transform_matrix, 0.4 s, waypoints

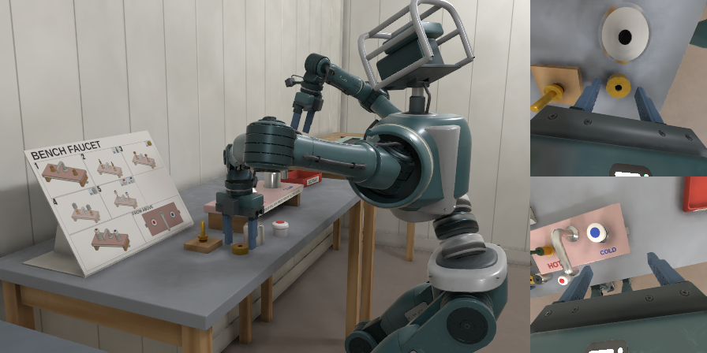R 410 -193 248, 26 -1 -96, -4 -100 0, 95. L 387 258 27, 0 0 -100, -99 15 0, 60. Base. Camera -166 1305 434, 41 -89 -20, -91 -42 0
right matrix: 0.964 -0.038 0.262 0.410 -0.038 -0.999 -0.005 -0.193 0.262 -0.005 -0.965 0.248; gripper: 0.095
left matrix: -0.148 -0.989 -0.004 0.387 -0.989 0.148 -0.002 0.258 0.003 0.004 -1.000 0.027; gripper: 0.060
base: 0.000 0.000 0.000

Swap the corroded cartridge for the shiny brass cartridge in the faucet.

right matrix: 0.965 -0.030 0.261 0.433 -0.030 -1.000 -0.005 -0.116 0.261 -0.003 -0.965 0.242; gripper: 0.041
left matrix: -0.148 -0.989 -0.006 0.405 -0.989 0.148 -0.003 0.259 0.003 0.006 -1.000 0.100
